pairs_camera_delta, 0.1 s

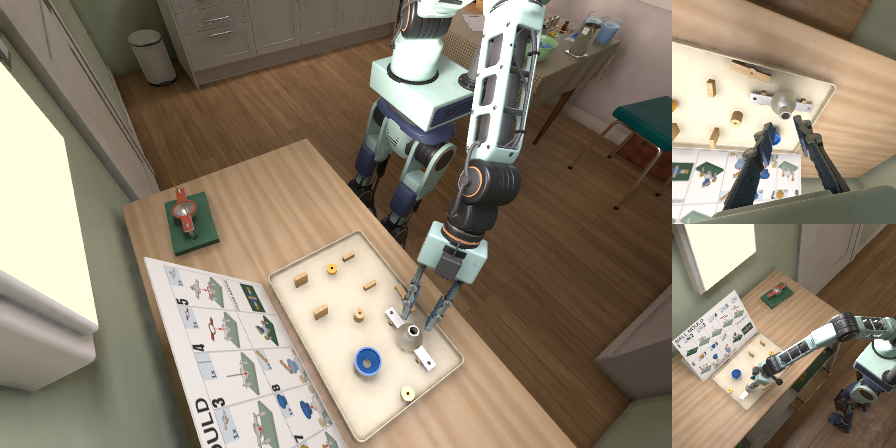R 163 174 606, -22 84 50, 89 38 -25, 36. Base. Camera 695, 3 -59 -80

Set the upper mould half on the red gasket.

position x=+5 y=+3 z=+4 rotation rx=+0.0 ry=+0.0 rz=-0.1 | base forward=+0 left=+0 turn_left=+0.0
